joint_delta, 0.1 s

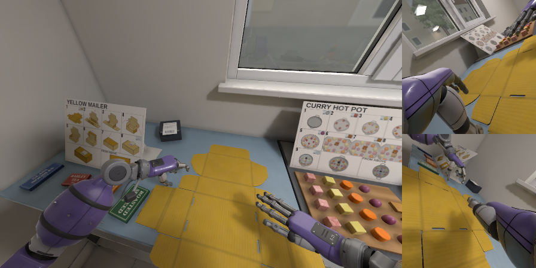R joints 6 45 5 134 66 -53 -28, 370 -173 823, 20 21 -96, 61 73 29, 28, tips 55 104 74, 26 141 101, 4 153 102, -18 145 97. L joints 26 37 -1 117 70 -53 -33, 476 181 831, 29 -29 -91, -65 64 -41, 47, tips 15 -4 123, 15 -89 124, 6 -43 74, -10 -40 66. Torso joints 389. Base. Camera 184 21 1282, 78 19 -60, 24 -97 0

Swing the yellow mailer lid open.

R462517468530513501446501i501501498m500500500r500500500 L590469457379582511384485t500489484i500510484m500500500r500500501 B500500500
